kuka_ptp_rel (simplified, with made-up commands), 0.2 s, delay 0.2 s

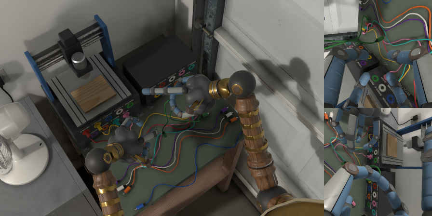R joints 24 22 -9 119 44 -100 41, 728 -239 1141, 59 50 -63, 77 -59 25, 0, tips 0 -7 164, 129 0 171, 0 8 164, -115 0 177. L joints -8 24 -9 91 42 -81 -2, 745 -120 987, 26 -72 -65, -82 20 -54, 62, tips 0 41 179, 41 0 179, 0 -41 179, -41 0 179. Torso joints 450. Base. Camera 157 167 2301, 42 -27 -87, -58 -81 -3

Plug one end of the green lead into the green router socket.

L: GRIP(61.6)
